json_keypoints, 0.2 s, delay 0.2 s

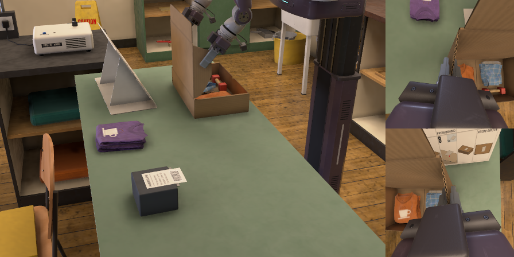R 515 -191 225, 59 13 -80, 20 -98 -1, 8. L 502 173 223, 60 -9 -80, -15 -99 0, 8. Base. Camera 910 1769 815, -20 -86 -47, -97 23 -1
{"right": {"points": [443.6, -206.1, 320.6, 511.8, -176.9, 225.2, 517.4, -204.3, 224.9]}, "left": {"points": [430.3, 184.5, 318.7, 500.1, 159.7, 223.2, 504.2, 187.3, 223.1]}, "base": [0.0, 0.0, 0.000]}

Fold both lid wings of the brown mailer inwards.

{"right": {"points": [441.3, -172.4, 320.7, 515.5, -161.8, 225.9, 514.1, -189.9, 225.8]}, "left": {"points": [429.8, 150.6, 318.0, 504.3, 144.8, 223.0, 501.3, 172.8, 223.1]}}
